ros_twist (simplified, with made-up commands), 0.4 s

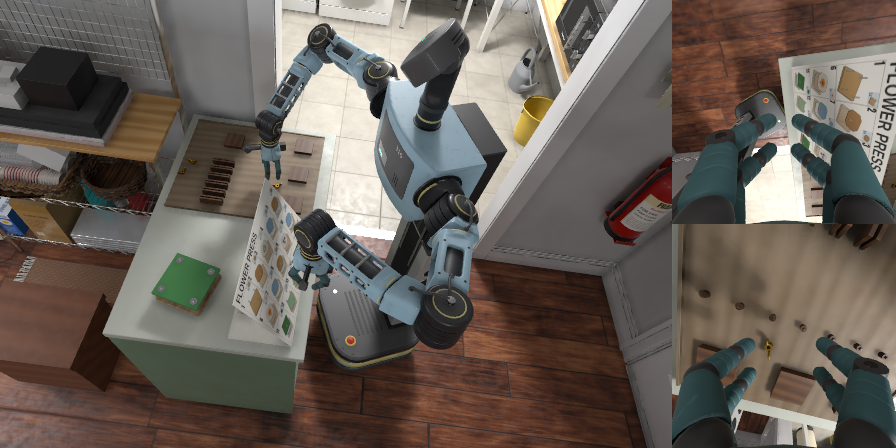R 373 -360 909, 0 -1 -100, -4 -100 1, 63, tips 19 -38 131, 19 41 132, -19 41 132, -19 -40 131. L 386 214 1152, -1 0 -100, 87 -50 -1, 15, tips 18 15 131, 19 -16 131, -19 -15 131, -19 16 131. Base. Camera 556 688 2142, -23 -51 -83, -96 28 9

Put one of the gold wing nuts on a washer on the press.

right_twist: {linear: {x: -0.016, y: 0.025, z: -0.015}, angular: {x: 0.01, y: -0.01, z: -0.02}}
right_gripper: {position: 0.028}
right_thumb: {thumb_x: 0.000, thumb_y: 0.038, thumb_z: 0.000}
right_index: {index_x: 0.000, index_y: -0.035, index_z: 0.000}
right_middle: {middle_x: 0.000, middle_y: -0.035, middle_z: 0.000}
right_ring: {ring_x: 0.000, ring_y: 0.033, ring_z: 0.000}
left_twist: {linear: {x: 0.001, y: 0.000, z: 0.000}, angular: {x: 0.00, y: 0.00, z: 0.00}}
left_gripper: {position: 0.015}
left_thumb: {thumb_x: 0.000, thumb_y: 0.000, thumb_z: 0.000}
left_index: {index_x: 0.000, index_y: 0.000, index_z: 0.000}
left_middle: {middle_x: 0.000, middle_y: 0.000, middle_z: 0.000}
left_ring: {ring_x: 0.000, ring_y: 0.000, ring_z: 0.000}
cmd_vel: {linear: {x: 0.000, y: 0.000}, angular: {z: 0.000}}
